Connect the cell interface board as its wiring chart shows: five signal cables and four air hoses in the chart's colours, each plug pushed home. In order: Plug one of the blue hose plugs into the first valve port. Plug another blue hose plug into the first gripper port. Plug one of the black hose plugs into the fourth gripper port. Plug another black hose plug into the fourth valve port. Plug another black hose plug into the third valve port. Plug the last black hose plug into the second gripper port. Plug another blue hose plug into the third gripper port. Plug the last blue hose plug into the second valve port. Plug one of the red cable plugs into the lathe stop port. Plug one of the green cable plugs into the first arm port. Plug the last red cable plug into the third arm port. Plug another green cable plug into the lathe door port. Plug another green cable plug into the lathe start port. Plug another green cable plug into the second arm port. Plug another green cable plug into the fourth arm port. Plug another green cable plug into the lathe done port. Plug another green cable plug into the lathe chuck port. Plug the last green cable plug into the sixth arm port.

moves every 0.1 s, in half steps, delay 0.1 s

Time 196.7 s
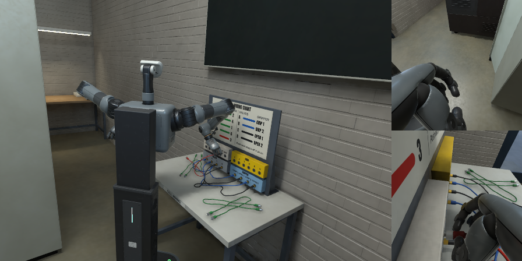C516 R557668670538589524531513406000t513535608i525556610m506545563r486543556e555571622 L357649679462586532523475594008t517471607i525436608m506457574r487460567e333558637

hold
Rt504510495i499489494
Rt501500500i500499500
Rt500499500i500501500
Rt501498500i500501500
Rt500497500i500502500
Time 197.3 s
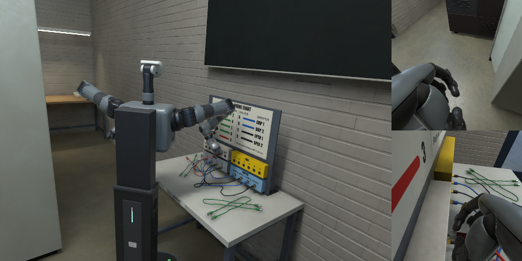C516 R558667672539589525531513406000t513535608i525557610m506545563r486543556e555571622 L357649679462586532523475594008t517471607i525436608m506457574r487460567e333558637

Rt500496500i500502500
Rt502495500i501506499m500499504r500499504
Rt503496500i501507499m500498507r500498506
Rt503498500i500504499m500498507r500498507
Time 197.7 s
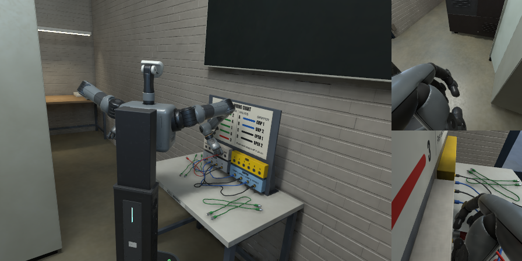C516 R558668672538589525531513406006t513531608i525561610m506545564r487542557e555571622 L357649679462586532523475594008t517471607i525436608m506457574r487460567e333558637

Rt502500500i500500499m500500506r500499505
Rt502500500i500499500m500500504r500500504
Rm500500503
R500498500m500500502
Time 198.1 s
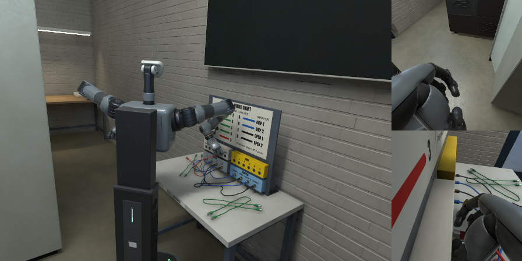C516 R558668672538589525531513406009t516529608i526564608m506544573r487540565e555571622 L357649679462586532523475594008t517471607i525436608m506457574r487460567e333558637

R502496501t501501500i500499500
R500490500
R495482496
R488472491
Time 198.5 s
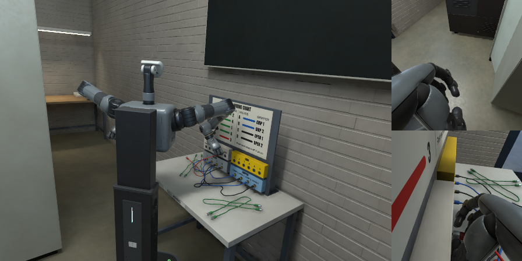C516 R558667672538589525531513406008t517529608i525564609m506544575r487541566e555570622 L357649679462587532523475594008t517471607i525436608m506457574r487460567e333558637

R482464485
R471460476
R457460466e503470486
R449464459
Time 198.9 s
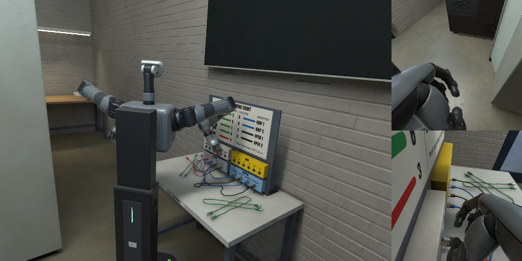C516 R554660669538589526531514406008t518529608i525563609m506544575r487541566e557566619 L357649679462586532523475594008t517471607i525436608m506457574r487460567e333558637

R444468455
R446472456
R456476464
R473486477
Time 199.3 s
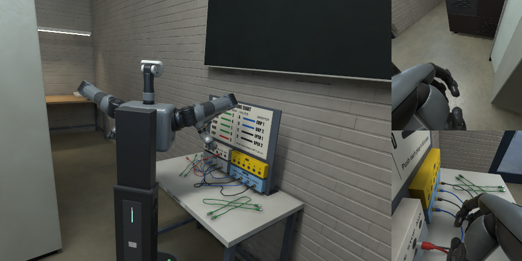C516 R542652660538589526531514406008t518529608i525563609m506544575r487541566e557561616 L357649679462587532523475594008t517471607i525436608m506457574r487460567e334558637

R488494491
hold
hold
hold
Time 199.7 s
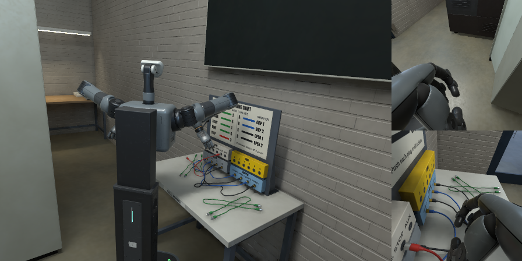C516 R539650657538589526531514406008t518529608i525563609m506544575r487541566e557560615 L357649679462587532523475594008t517471607i525436608m506457574r487460567e334557637

R479494483496494500500i500499500
R462488470490486503500t500504498i499495498m500500499r500500499
R479480483485476505500t500500499i500499499m500501500r500500501
R510478508481472505500t500505498i499495498m500500498r500500499
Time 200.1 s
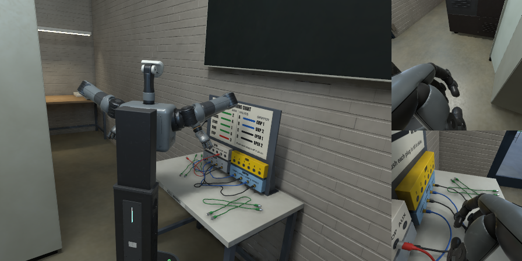C516 R535649654536590524536511407006t518530607i525562608m506544575r487541566e557560616 L357649679462586532523475594008t517471607i525436608m506457574r487460567e334557637

R545490534483474504500t500499501i500502502m500500501r500500501
R564512550489482502500
R550542538494490500500i500503501
R525566518496494500500i500501500e490524526
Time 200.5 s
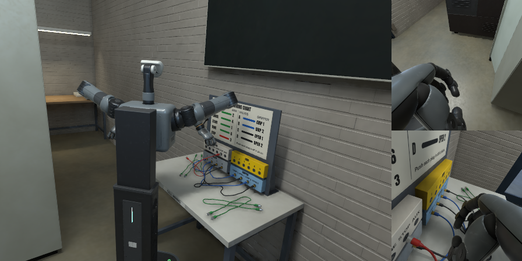C516 R542648659529594519552501414004t518532607i525561609m506544575r487541567e557559615 L357649679462586532523475594008t517471607i525436608m506457574r487460567e334557637

R509566505
R500552500
R498528499503500499500
R501510498
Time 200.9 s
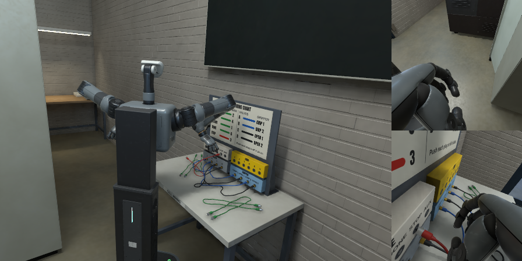C516 R545661662529594518554499416006t518530608i525562609m506544575r487541567e555565620 L357649679462587532523475594008t517471607i525436608m506457574r487460567e333558637

hold
hold
R515506512
R529512524
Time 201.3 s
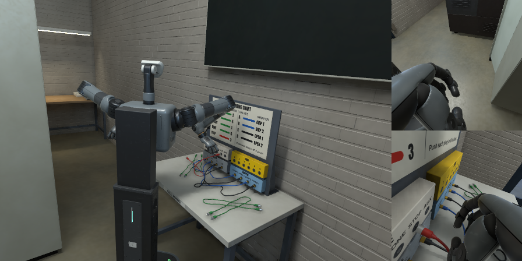C516 R545662662529594519554500416006t518530608i525562609m506544575r487541567e555565620 L357649679462586532523475594008t517471607i525436608m506457574r487460567e334558637

R531518525
R527522519
R517526513
R509524505
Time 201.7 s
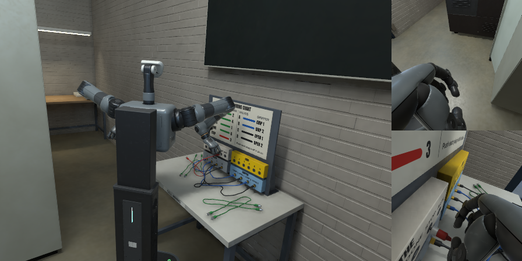C516 R551666666529594518554500416006t518530608i525562609m506544575r487541567e555568622 L357649679462586532523475594008t517471607i525436608m506457574r487460567e333558637

R502514501
hold
hold
R500500500
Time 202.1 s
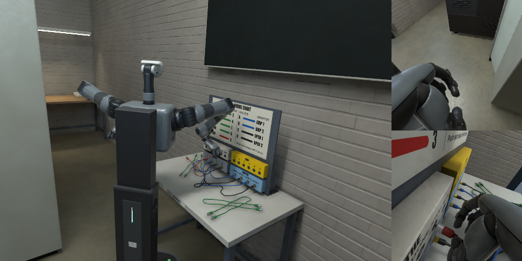C516 R552669667529594518554500416006t518530608i525562609m506544575r487541567e554570623 L357649679462587532523475594008t517471607i525436608m506457574r487460567e334558637

Rt500503500i500497500
Rt500506500i500495500
hold
Ri500495500
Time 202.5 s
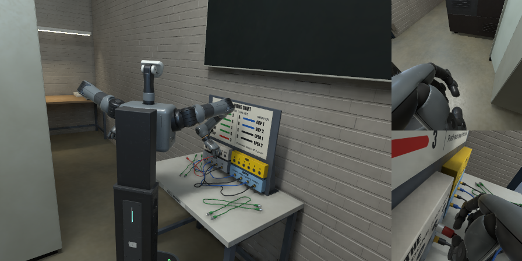C516 R552669667529594519554500416000t518534608i525558609m506544575r487541567e554570623 L357649679462586532523475594008t517471607i525436608m506457574r487460567e334558637

Rt500502500i500495500
Rt500503500i500495500
Rt500504500i500500499
Rt500505499i500501499
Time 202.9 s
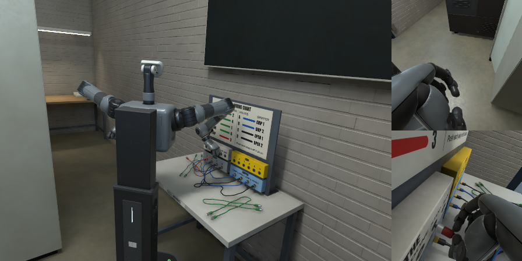C516 R552669667529594518554500416000t517536609i525555610m506544575r487541567e554570623 L357649679462586532523475594008t517471607i525436608m506457574r487460567e334558637

Rt500506499
Rt500506499
Rt500506499
Rt500506499
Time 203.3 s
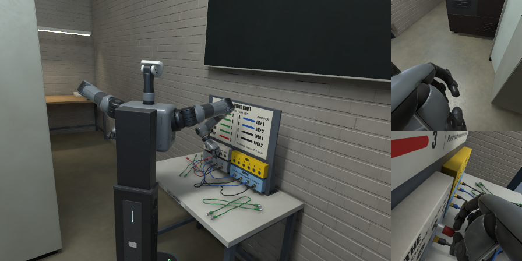C516 R552669667529594519554500416000t517540609i525558610m506544575r487541567e554570623 L357649679462587532523475594008t517471607i525436608m506457574r487460567e334558637

Rt501504497i500496498m500500499
Rt501505496i500494497m500500498r500500498
Rt501505496m500500497
Rr500500498
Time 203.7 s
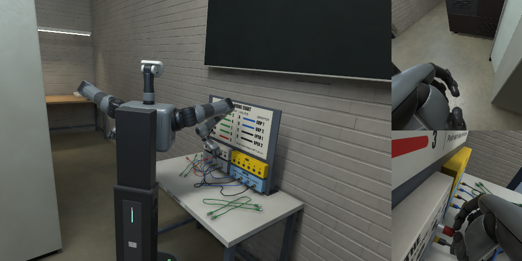C516 R552669667529594518554500416000t517541609i525558609m506544574r487541566e554570623 L357649679462586532523475594008t517471607i525436608m506457574r487460567e334558637

Rr500500498
Rm500500499
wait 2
R505498504
R510496508
R513496511
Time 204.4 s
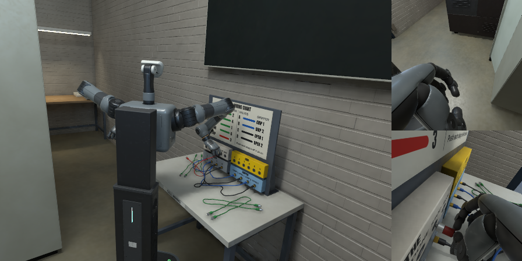C516 R553669667529594518554500416000t517541609i525557609m506544571r487541563e554570623 L357649679462586532523475594008t517471607i525436608m506457574r487460567e334558637

R517496513
hold
R513500509
hold
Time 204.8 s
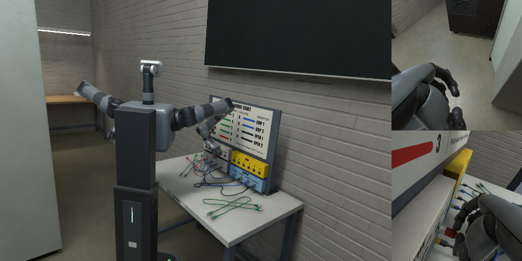C516 R554668668529594518554500416000t513541608i525557609m506544571r487541563e555570623 L357649679462587532523475594008t517471607i525436608m506457574r487460567e333558637

hold
hold
R504500501
R500500500
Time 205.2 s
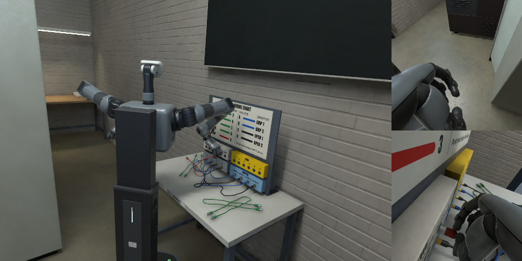C516 R554668668529594518554500416000t513541608i525557609m506544571r487541563e555570622 L357649679462587532523475594008t517471607i525436608m506457574r487460567e333558637

R498502499
R497502497
R497500497
hold
